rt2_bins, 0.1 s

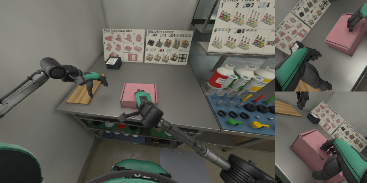R 427 47 73, 33 11 -94, 89 28 35, 75, tips 15 5 124, 21 92 125, 4 97 125, -12 90 121, -27 91 108. L 443 267 143, 1 0 -100, -91 41 -1, 88, tips 15 5 124, 21 -98 125, 3 -98 125, -13 -99 122, -27 -98 106. Base. Head 7 42. Camera 122 10 507, 67 9 -73, 12 -99 -1

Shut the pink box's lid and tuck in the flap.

0 126 127 144 128 129 129 94 128 132 128 128 124 128 128 126 128 128 124 128 128 123 128 135 134 128 125 120 134 57 128 123 128 128 133 128 128 132 128 128 132 128 128 133 129 128 128 128 128 128
